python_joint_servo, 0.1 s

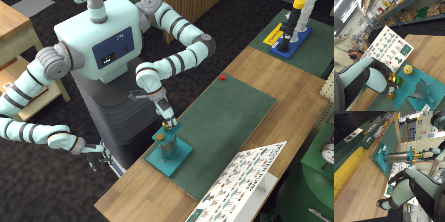R joints -5 71 0 131 85 -53 -36, 398 -308 163, 55 -15 -82, 27 96 1, 32, tips 13 8 105, 13 70 106, 5 37 62. L joints 87 24 -62 101 94 -126 132, 468 -45 267, -1 1 -100, -100 -3 1, 21, tips 12 -23 104, 18 -57 106, 3 -55 105. Torso joints 301. Base. Camera 949 -385 1144, -48 35 -80, 64 76 -5
right.servo_j([-0.080, 1.246, -0.005, 2.278, 1.481, -0.931, -0.623])
right.gripper.move(0.032)
right.move_thumb(0.013, 0.008, 0.105)
right.move_index(0.013, 0.070, 0.106)
right.move_middle(0.005, 0.037, 0.062)
left.servo_j([1.517, 0.424, -1.089, 1.765, 1.649, -2.204, 2.299])
left.gripper.move(0.021)
left.move_thumb(0.012, -0.023, 0.104)
left.move_index(0.018, -0.057, 0.106)
left.move_middle(0.003, -0.055, 0.105)
torso.move(0.301)
base.move(0.000, 0.000, 0.000)

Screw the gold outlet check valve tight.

right.servo_j([-0.087, 1.247, 0.001, 2.279, 1.482, -0.928, -0.626])
right.move_thumb(0.013, 0.009, 0.105)
left.servo_j([1.353, 0.466, -0.923, 1.830, 1.485, -1.947, 1.658])
left.gripper.move(0.007)
left.move_thumb(0.015, -0.042, 0.098)
left.move_index(0.017, -0.042, 0.101)
left.move_middle(0.003, -0.048, 0.103)
